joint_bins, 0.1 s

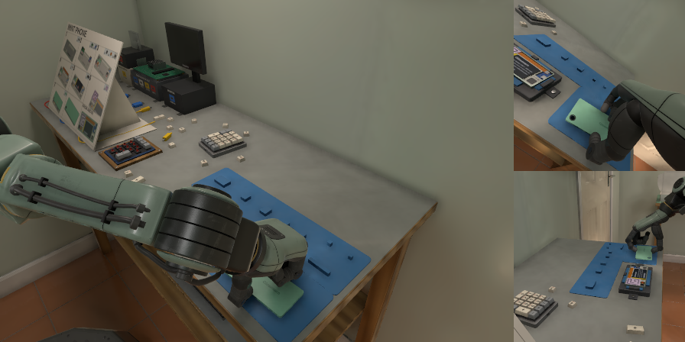R joints 76 16 75 36 -81 -69, 324 -464 9, 2 7 -100, 99 -15 1, 31, tips 21 21 133, 21 90 134, 8 53 86, -13 48 77. Torso joints 731. Camera 40 -660 461, 67 48 -56, 58 -82 -2

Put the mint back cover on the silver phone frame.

128 128 130 128 126 129 36 128 128 128 128 128 128 128 128 127 128 128 127 128
